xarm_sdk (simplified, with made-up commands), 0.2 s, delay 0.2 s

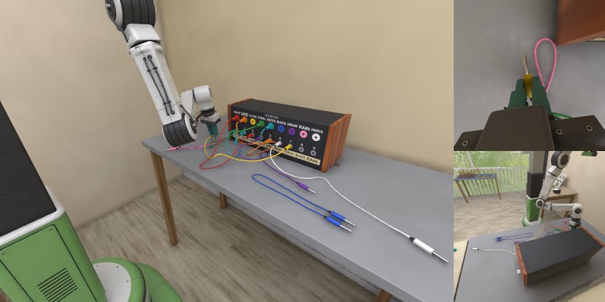R 686 56 884, 26 3 -97, 12 -99 0, 13. Base. Camera -38 -673 1289, 67 59 -45, 65 -76 -3
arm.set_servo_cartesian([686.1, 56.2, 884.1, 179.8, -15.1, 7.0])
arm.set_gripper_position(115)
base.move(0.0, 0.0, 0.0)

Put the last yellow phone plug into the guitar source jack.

arm.set_servo_cartesian([658.9, 76.8, 968.8, 180.0, -15.2, 0.1])
arm.set_gripper_position(0)
base.move(0.2, -0.2, 0.0)
